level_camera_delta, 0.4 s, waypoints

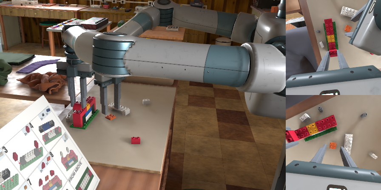R -113 525 1037, 0 100 0, 65 0 76, 58. L -226 470 962, 0 100 0, 98 0 -20, 30. Base. Camera 580, 1 41 91, 100 -3 0

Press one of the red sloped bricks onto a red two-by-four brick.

R500500500500500500500 L499504500500500500490 B500500500
